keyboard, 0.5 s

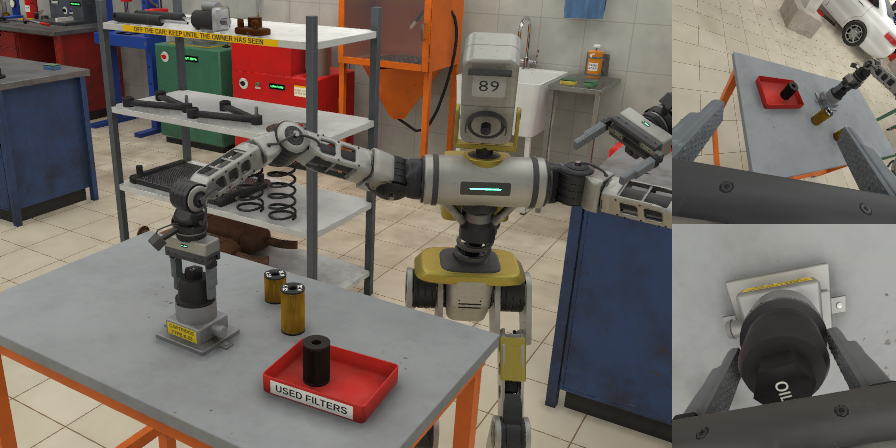R -295 698 1407, 0 100 0, -87 -1 50, 80. L 511 387 1343, -83 41 -37, -52 -34 79, 110. Base. Camera 815, 0 36 93, 100 -1 0

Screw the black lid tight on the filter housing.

R> q20
